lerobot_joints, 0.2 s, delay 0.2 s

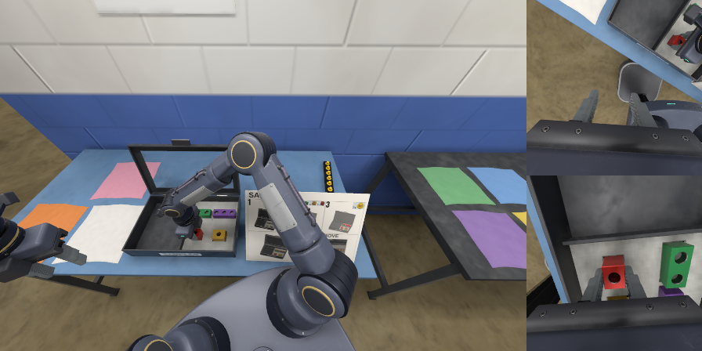R joints -25 63 19 88 -43 52 4, 421 99 61, 0 1 -100, 91 -42 -1, 32. L joints 16 -9 10 107 -18 81 -3, 316 323 332, 0 0 -100, 1 -100 0, 50. Torso joints 587. Base. Head -24 49. Camera 44 -30 748, 60 -27 -75, -41 -91 0
{"right_j1.pos": -24.9, "right_j2.pos": 62.9, "right_j3.pos": 18.8, "right_j4.pos": 88.3, "right_j5.pos": -43.0, "right_j6.pos": 51.7, "right_j7.pos": 4.1, "right_grip.pos": 29, "left_j1.pos": 16.3, "left_j2.pos": -9.5, "left_j3.pos": 9.7, "left_j4.pos": 106.8, "left_j5.pos": -18.5, "left_j6.pos": 80.6, "left_j7.pos": -3.4, "left_grip.pos": 45, "t1.pos": 587.0, "forward.pos": 0.0, "left.pos": 0.0, "turn_left.pos": 0.0, "pan.pos": -24.1, "tilt.pos": 48.8}

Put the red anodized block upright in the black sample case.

{"right_j1.pos": -24.8, "right_j2.pos": 63.6, "right_j3.pos": 18.4, "right_j4.pos": 88.3, "right_j5.pos": -43.3, "right_j6.pos": 50.9, "right_j7.pos": 4.3, "right_grip.pos": 0, "left_j1.pos": 16.3, "left_j2.pos": -9.5, "left_j3.pos": 9.7, "left_j4.pos": 106.8, "left_j5.pos": -18.5, "left_j6.pos": 80.6, "left_j7.pos": -3.4, "left_grip.pos": 45, "t1.pos": 587.0, "forward.pos": 0.0, "left.pos": -0.3, "turn_left.pos": 0.0, "pan.pos": -24.1, "tilt.pos": 48.8}
